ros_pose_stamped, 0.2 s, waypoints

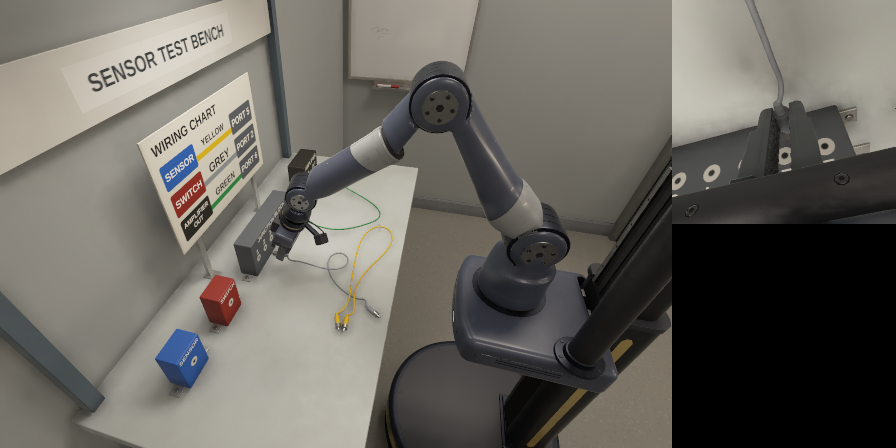R 627 49 937, 34 0 -94, -1 100 0, 12. Base. Camera 295 638 1583, 23 -73 -64, -96 -28 -2
pose: {position: {x: 0.6273, y: 0.0493, z: 0.9365}, orientation: {x: -0.003, y: 0.985, z: -0.001, w: 0.175}}
gripper: {position: 0.0116}
base: {forward: 0.0000, left: 0.0000, turn_left: 0.000}

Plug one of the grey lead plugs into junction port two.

pose: {position: {x: 0.6293, y: 0.0468, z: 0.9366}, orientation: {x: -0.003, y: 0.984, z: -0.002, w: 0.177}}
gripper: {position: 0.0003}
base: {forward: 0.0001, left: 0.0000, turn_left: 0.000}
